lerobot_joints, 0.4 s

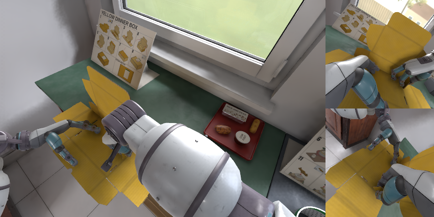R joints 112 4 -92 77 76 -64 -11, 735 242 802, 13 -31 -94, 14 95 -29, 16, tips 26 54 150, 31 74 152, 6 109 152. L joints 39 24 26 98 76 -78 15, 691 402 803, 12 -86 -50, -99 -14 2, 119, tips 21 13 152, 30 -130 154, 6 -131 155. Torso joints 370. Base. Camera 551 49 1347, 61 23 -76, 42 -91 6
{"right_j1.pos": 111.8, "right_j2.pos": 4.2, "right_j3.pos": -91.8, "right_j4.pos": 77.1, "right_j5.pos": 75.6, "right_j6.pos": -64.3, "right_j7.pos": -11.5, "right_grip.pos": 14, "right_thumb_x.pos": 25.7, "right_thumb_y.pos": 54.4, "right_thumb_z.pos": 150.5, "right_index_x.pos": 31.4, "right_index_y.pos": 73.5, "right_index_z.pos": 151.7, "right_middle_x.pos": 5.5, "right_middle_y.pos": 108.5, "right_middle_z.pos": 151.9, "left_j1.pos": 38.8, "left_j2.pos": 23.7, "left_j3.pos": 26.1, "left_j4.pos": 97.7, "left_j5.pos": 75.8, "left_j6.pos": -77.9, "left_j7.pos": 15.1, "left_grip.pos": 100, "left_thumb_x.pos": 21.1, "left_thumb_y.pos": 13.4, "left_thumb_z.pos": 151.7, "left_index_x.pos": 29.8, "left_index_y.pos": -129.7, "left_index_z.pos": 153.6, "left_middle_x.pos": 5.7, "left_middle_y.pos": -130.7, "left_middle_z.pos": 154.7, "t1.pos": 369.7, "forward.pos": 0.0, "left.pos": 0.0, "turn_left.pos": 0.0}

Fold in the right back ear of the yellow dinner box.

{"right_j1.pos": 111.5, "right_j2.pos": 2.8, "right_j3.pos": -92.4, "right_j4.pos": 74.7, "right_j5.pos": 76.7, "right_j6.pos": -65.7, "right_j7.pos": -12.8, "right_grip.pos": 1, "right_thumb_x.pos": 28.7, "right_thumb_y.pos": 80.7, "right_thumb_z.pos": 136.8, "right_index_x.pos": 29.9, "right_index_y.pos": 55.7, "right_index_z.pos": 144.3, "right_middle_x.pos": 5.6, "right_middle_y.pos": 121.4, "right_middle_z.pos": 153.8, "left_j1.pos": 43.6, "left_j2.pos": 28.4, "left_j3.pos": 25.1, "left_j4.pos": 91.8, "left_j5.pos": 78.7, "left_j6.pos": -83.8, "left_j7.pos": 16.0, "left_grip.pos": 100, "left_thumb_x.pos": 21.1, "left_thumb_y.pos": 13.1, "left_thumb_z.pos": 151.6, "left_index_x.pos": 29.9, "left_index_y.pos": -129.6, "left_index_z.pos": 153.6, "left_middle_x.pos": -2.3, "left_middle_y.pos": -122.9, "left_middle_z.pos": 156.2, "t1.pos": 368.9, "forward.pos": -0.1, "left.pos": -0.2, "turn_left.pos": 0.0}
